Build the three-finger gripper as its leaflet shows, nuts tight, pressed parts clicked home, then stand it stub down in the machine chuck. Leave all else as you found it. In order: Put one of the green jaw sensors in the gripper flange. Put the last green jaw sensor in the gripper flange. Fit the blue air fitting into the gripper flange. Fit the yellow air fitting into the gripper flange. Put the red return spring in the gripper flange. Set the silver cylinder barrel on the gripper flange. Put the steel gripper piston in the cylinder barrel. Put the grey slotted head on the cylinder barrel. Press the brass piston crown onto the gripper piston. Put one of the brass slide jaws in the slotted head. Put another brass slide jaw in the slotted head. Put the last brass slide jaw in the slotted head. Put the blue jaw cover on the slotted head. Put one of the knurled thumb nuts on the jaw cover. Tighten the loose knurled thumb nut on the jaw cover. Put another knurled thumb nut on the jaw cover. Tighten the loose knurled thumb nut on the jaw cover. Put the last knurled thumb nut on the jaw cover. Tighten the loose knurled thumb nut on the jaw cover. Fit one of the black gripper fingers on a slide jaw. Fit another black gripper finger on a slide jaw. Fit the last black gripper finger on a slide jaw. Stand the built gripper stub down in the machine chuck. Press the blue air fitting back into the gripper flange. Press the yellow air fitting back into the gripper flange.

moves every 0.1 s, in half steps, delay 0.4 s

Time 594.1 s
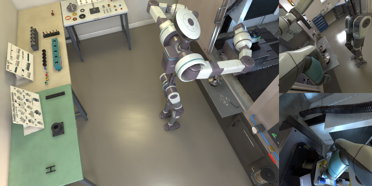C557 R755877661566573484523500597027t522525653i522591654m509554593e700834531 L628900681501600501465499594019t522469653i523415655m509445593e514821718

R502500499t500510500i501491500
Rt500509500i501490501
Rt500503500i500498500m500500499
Rt500504499i500497499m500499496
hold
Rt501508499i501493499m500500496
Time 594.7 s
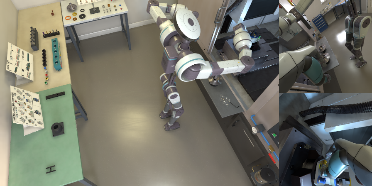C557 R755877661566573484523500597018t521531653i523586654m509554593e700834531 L628900681501600501465499594019t522469653i523415655m509445593e514821718

Rm500500496
Rm500500496
Rm500500496
Rm500500496
